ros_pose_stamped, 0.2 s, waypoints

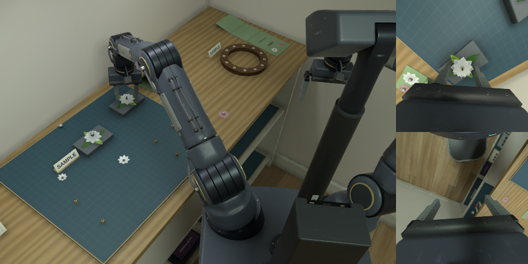R 367 -89 1110, 0 0 -100, 0 100 0, 110. L 511 539 901, 0 0 -100, -25 97 0, 55. Base. Camera -599 264 1930, 69 1 -73, 8 -99 6
right_pose: {position: {x: 0.3668, y: -0.0887, z: 1.1103}, orientation: {x: 0.000, y: -1.000, z: 0.001, w: 0.001}}
right_gripper: {position: 0.1100}
left_pose: {position: {x: 0.5106, y: 0.5389, z: 0.9013}, orientation: {x: -0.127, y: 0.992, z: -0.001, w: 0.001}}
left_gripper: {position: 0.0552}
base: {forward: 0.0000, left: 0.0000, turn_left: 0.000}

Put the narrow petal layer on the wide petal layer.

right_pose: {position: {x: 0.3669, y: -0.0888, z: 1.1103}, orientation: {x: 0.000, y: -1.000, z: 0.000, w: 0.001}}
left_pose: {position: {x: 0.5100, y: 0.5391, z: 0.9057}, orientation: {x: -0.127, y: 0.992, z: -0.001, w: 0.001}}
base: {forward: 0.0000, left: 0.0001, turn_left: 0.000}
